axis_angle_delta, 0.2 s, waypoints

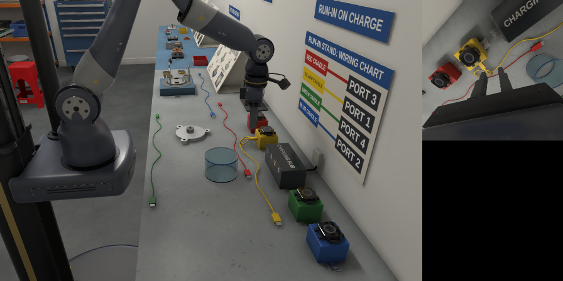R 550 40 953, 0 0 -100, -34 -94 0, 27. Base. Camera 305 -850 1379, 11 87 -47, 99 -13 0

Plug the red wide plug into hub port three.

position: -0.5 -1.9 0.7; rotation: 0.00 0.01 -1.00 9.0
